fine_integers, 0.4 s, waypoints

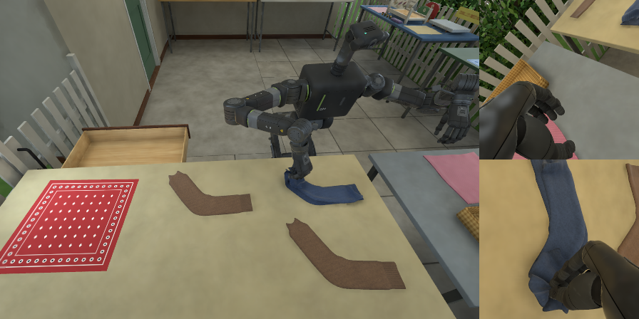R 445 -304 185, -33 -22 -92, 76 51 -40, 0, tips 13 40 125, 20 52 126, 4 51 126, -12 47 121, -28 49 110. L 446 332 294, 0 0 -100, -90 43 0, 40, tips 15 -20 124, 21 -74 125, 4 -74 125, -12 -75 122, -28 -76 109. Base. Camera 1008 -661 902, -68 14 -72, 18 98 2
44506,-30421,18520,-13680,-25535,5277,0,1331,4005,12513,1951,5160,12592,434,5115,12564,-1245,4703,12136,-2790,4909,10955,44636,33155,29447,-16823,26503,10,3954,1532,-1977,12449,2085,-7427,12523,396,-7435,12544,-1230,-7505,12174,-2772,-7622,10940,0,0,0

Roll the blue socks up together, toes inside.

48527,-27695,18909,-12523,-23443,8865,0,1751,6423,11553,1931,3654,12027,454,4498,12301,-1241,4721,12111,-2777,4948,10953,44665,33160,29387,-16815,26507,-11,3983,1522,-1988,12449,2097,-7463,12544,399,-7440,12541,-1227,-7509,12171,-2765,-7627,10937,-7,4,1
